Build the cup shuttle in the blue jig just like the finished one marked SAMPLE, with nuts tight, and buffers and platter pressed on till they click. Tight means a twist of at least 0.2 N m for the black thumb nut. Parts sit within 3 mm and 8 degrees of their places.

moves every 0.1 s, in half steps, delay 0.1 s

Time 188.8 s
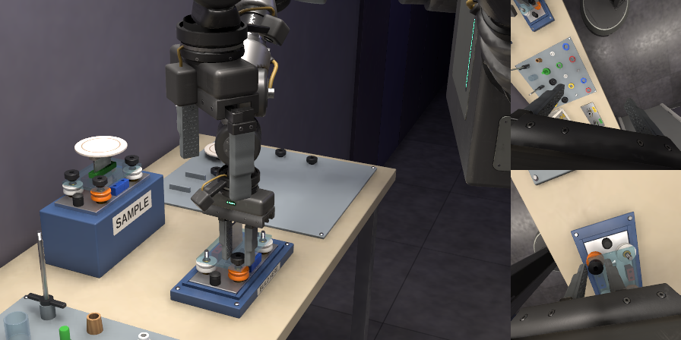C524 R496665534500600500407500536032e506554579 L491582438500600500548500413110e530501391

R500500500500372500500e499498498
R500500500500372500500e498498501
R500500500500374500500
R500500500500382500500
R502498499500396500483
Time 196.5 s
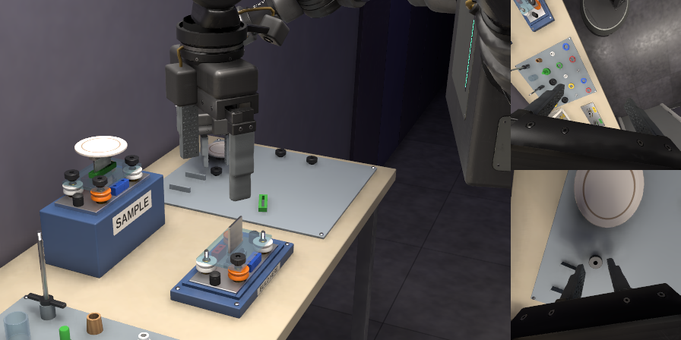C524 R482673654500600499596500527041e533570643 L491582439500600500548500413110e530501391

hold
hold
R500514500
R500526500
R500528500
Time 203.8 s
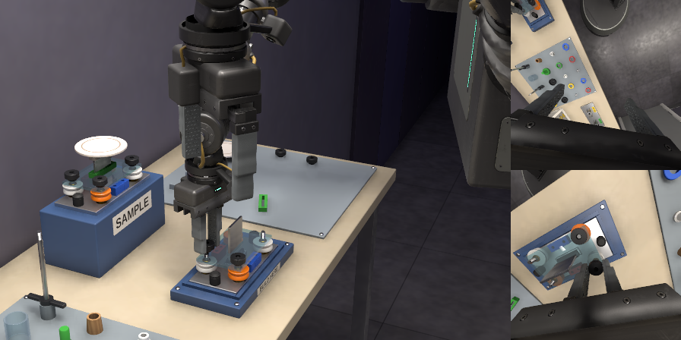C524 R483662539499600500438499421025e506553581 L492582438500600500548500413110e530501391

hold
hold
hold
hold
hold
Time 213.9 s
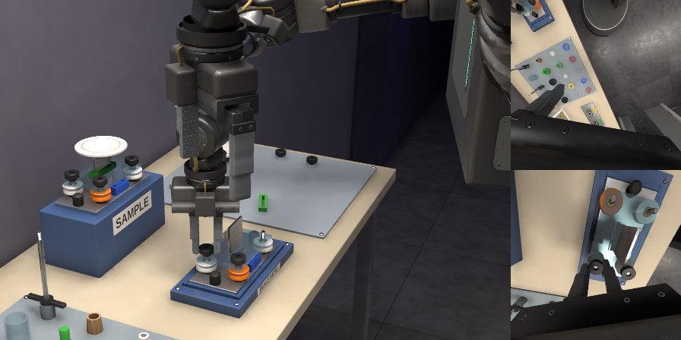C524 R482664540500600500600500492025e508571589 L491582438500600500548500413110e530500391

R502502499500622500500e500496500
R500502500500610500500
R500502500500582500500
R500502500500542500500
hold
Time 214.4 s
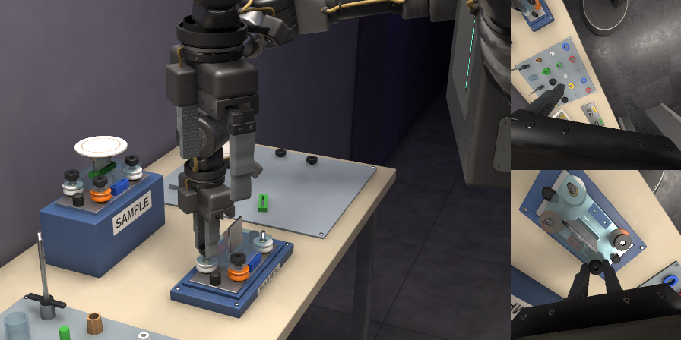C524 R482664540500600500550500413025e508572589 L491582438500600500548500413110e530501391

hold
R502502499500500500510
R502502499500500500507
hold
R500500500
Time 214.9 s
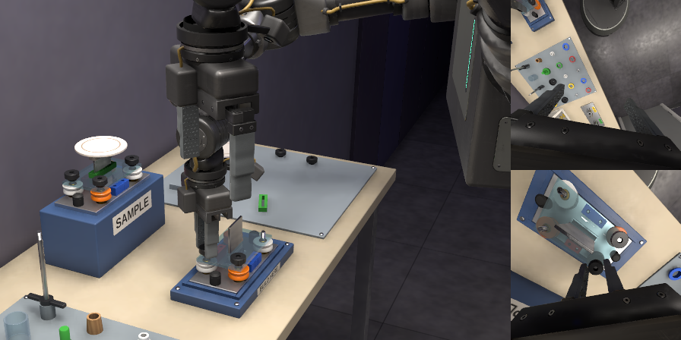C524 R483664540500600500545500410035e508573589 L491582438500600500548500413110e530501391

R500498500500492500500
R500498500500462500500e497482499
R500500500500426500500
R501500502500396500500
R500498500500380500500
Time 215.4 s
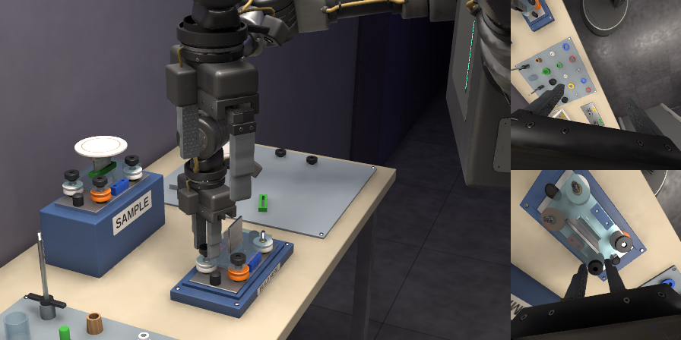C524 R483664540500600500572500431032e507569588 L491582438500600500549500413110e530501391

R500500500500374500500e494466487
R502500499500372500500
R501500502500372500500
R501498502500370500500e497460484
R500498500500372500500
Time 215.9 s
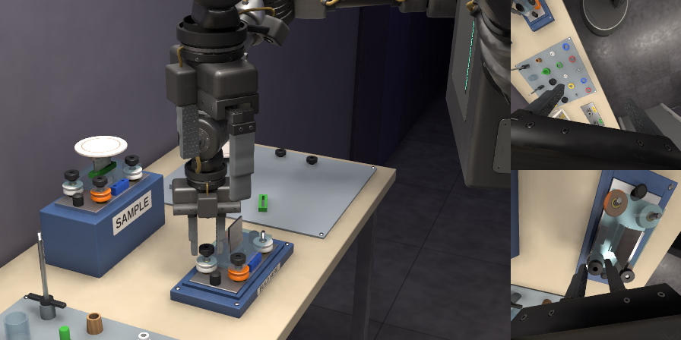C524 R482664540500600500594500533032e506561585 L491582438500600500549500413110e530501391

R500498500500370500500
R500500500500370500500e498478486
R500498500500372500500e499486492
R500500500500372500500e498494496
R501500502500372500500e498500501
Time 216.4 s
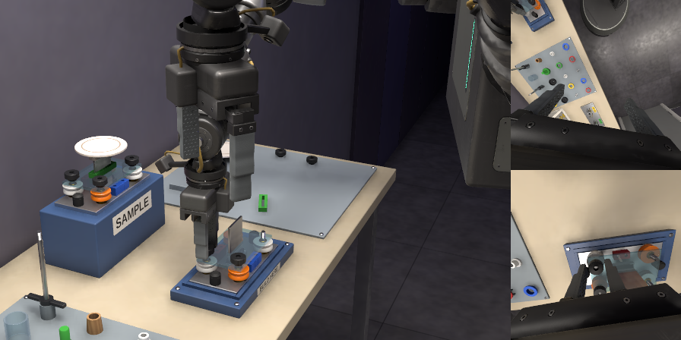C524 R483664540500600500511500599032e506555581 L491583438500600500549500413110e530501391

R500500500500372500500e501500502 Le498496501
R500500500500372500500e498502501
R500500500500370500500e498500501
R500498500500370500500e499500503
R500500500499372498500e501500502 Le502502499
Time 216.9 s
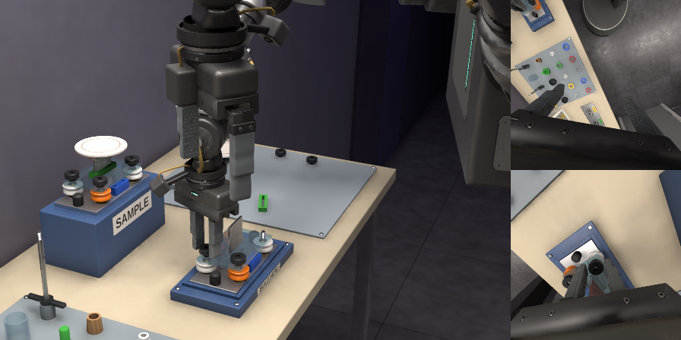C524 R482664540500600500422500562032e506555581 L491582438500600500548500413110e530501391

R500500500499374498500e500496500 Le499500498
R500500500500372500500e500498500 Le497500499
R500500500498372501500e500502504
R500500500500382500500
R500500500500402500483e499490492
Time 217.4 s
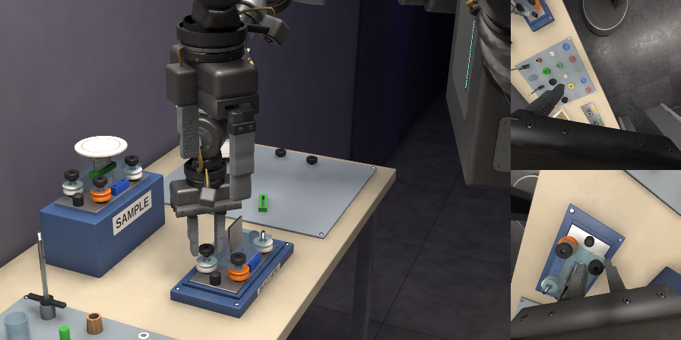C524 R482664540500600500414500448032e506555581 L491583438500600500549500413110e530501391

R500498500500440500500
R502500499500476500500
hold
hold
hold
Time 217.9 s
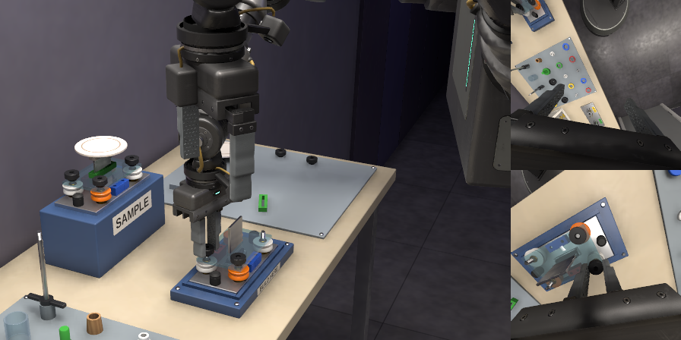C524 R482664540500600500438500421024e506554580 L491582439500600500548500413110e530501391

R500500500500506500500
R500500500500536500500
R500502500500574500500
R500502500500604500500
R500502500500620500500
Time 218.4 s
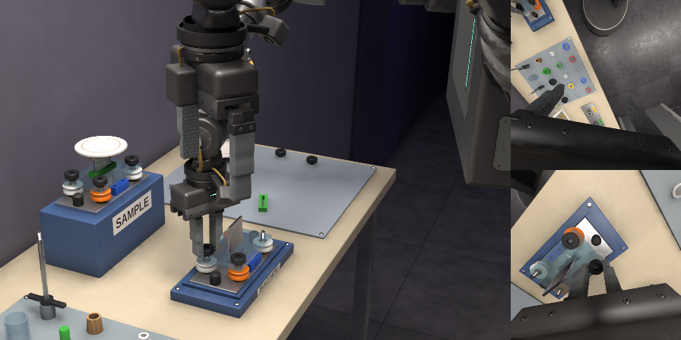C524 R482664540500600500411500455024e506557583 L491582438500600500548500413110e530501391

R500502500500628500500
R500502500499630498500
R500502500499630498500
R500502500500628500500
R500502500500628500500
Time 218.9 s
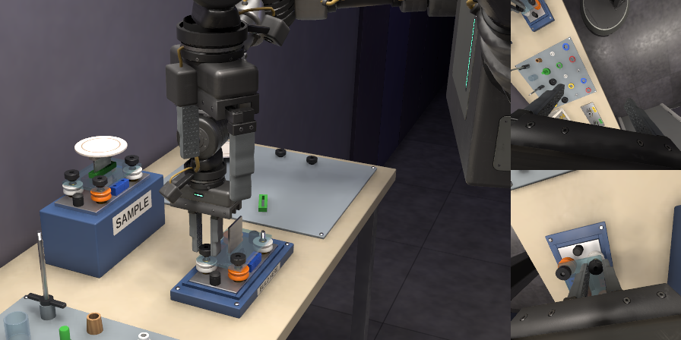C524 R482664540500600500420500560024e507566587 L491582438500600500548500413110e530501391

R500502500500630500500
R501502502499630498500e504526509
R501502502500630500500e502510505
R501502502500628500500e501504502
R501502502500628500500e501502502
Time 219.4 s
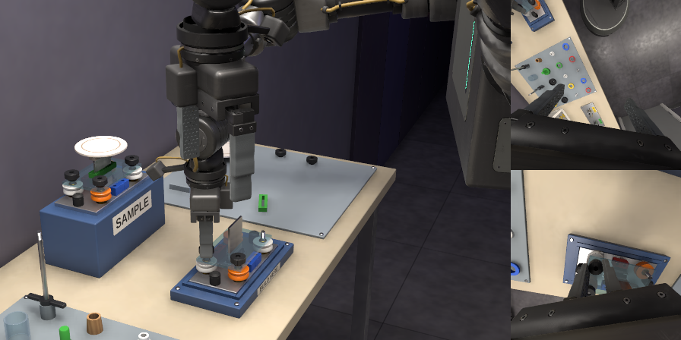C524 R482664540500600500508500600024e508571589 L491582438500600500549500413110e530501391

R501502502500630500500e500500500
R501502502500630500500e500504500
R503502501500630500500e500500500
R503502501500628500500e500498500
R503502501500628500500e500502500
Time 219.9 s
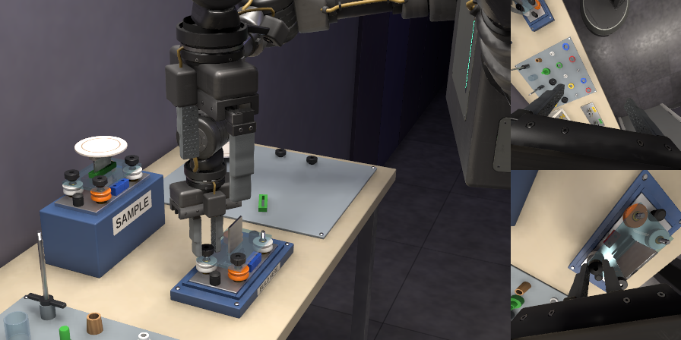C524 R482664540500600500597500526024e508571589 L491582438500600500549500413110e530501391

R503502501500628500500e500500500
R502502499499630498500e501502502
R502502499499628498500e500500500
R502502499500616500500
R502502499500598500500e502502499
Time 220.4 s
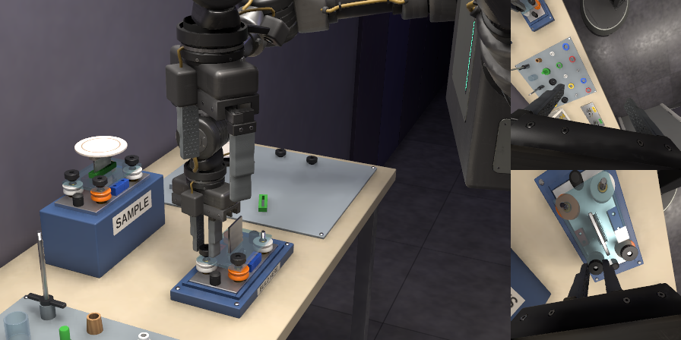C524 R482664540500600500574500433024e508571589 L491582438500600500549500413110e530501391

R500502500500562500500
hold
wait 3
R500502500500500500510
R500502500500500500508
hold
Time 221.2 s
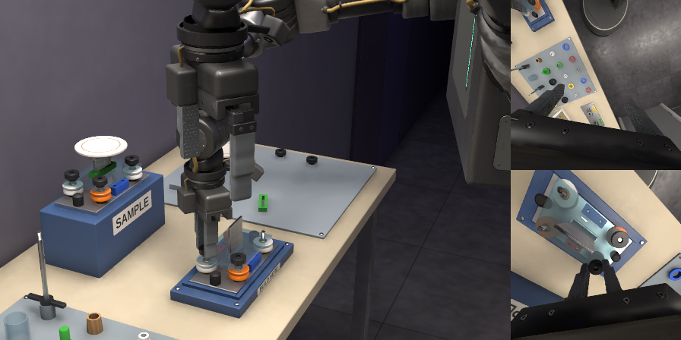C524 R482664540500600500545500410024e508571589 L491582438500600500548500413110e530501391

hold
hold
hold
hold
hold
R503498501500478500500e497488499
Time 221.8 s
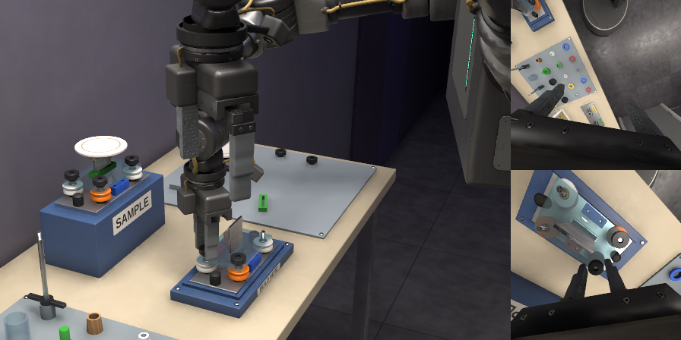C524 R482665540500600500545500411032e508572589 L491582438500600500549500413110e530501391

R503498501500444500500
R500498500500410500500
R500500500500386500500e496466491
R500500500500376500500
R500498500500372500500
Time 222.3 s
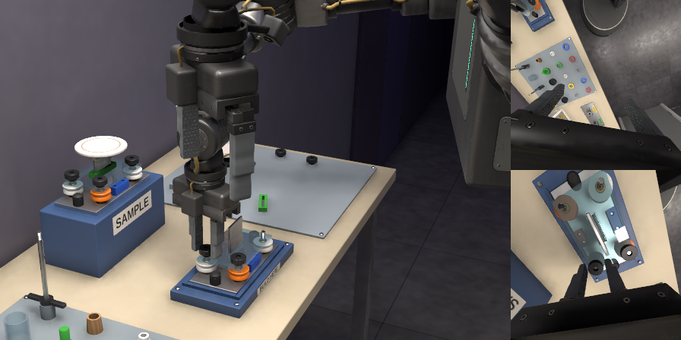C524 R483665540500600500585500447032e507567587 L491582438500600500549500413110e530501391

R500498500500370500500
R500500500500370500500e496466482
R500500500498372501500
R501500502500372500500
R501498502500372500500e499478487 Le500502500
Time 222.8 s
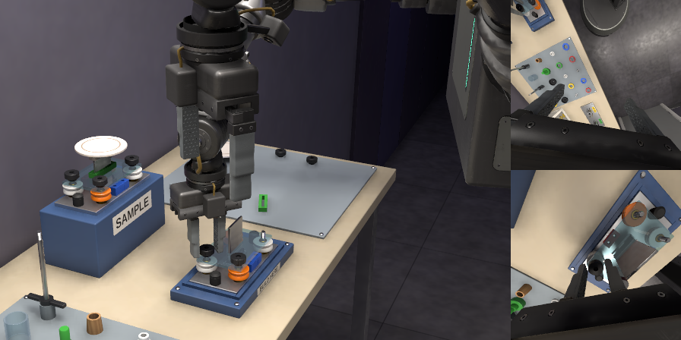C524 R482665540500600500585500553032e506559583 L491582438500600500549500413110e530501391

R500498500500374500500e499488492
R500500500500370500500e501500502 Le500502500
R500500500500370500500e500500500 Le500500500
R498500501500372500500e501500502 Le500500500
R500498500500372500500e500500500
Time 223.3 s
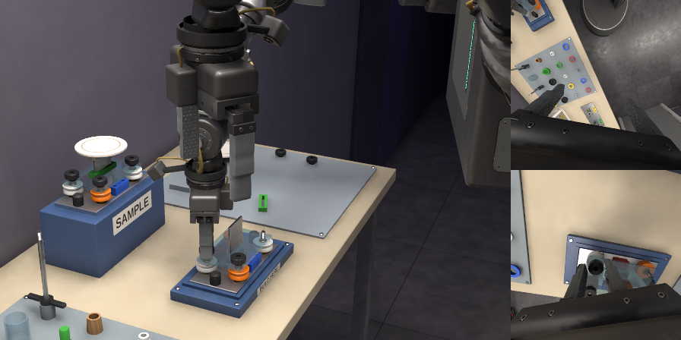C524 R483664540500600500478500598032e506556582 L491582438500600500549500413110e530501391

R500500500500372500500e499498498
R500500500500372500500e499498498
R500500500500370500500e498502501
R500498500498372501500e500502504 Le498498501
R500500500500372500500e499498498
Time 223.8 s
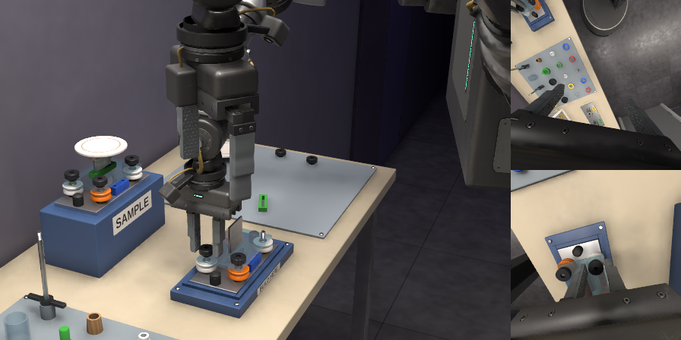C524 R482664540500600500406500533032e506555581 L491582438500600500549500413110e530501391

R501500502500372500500e499496498
R500498500500380500500
R502500499500390500500
R501500497500418500483
R502500499500458500500
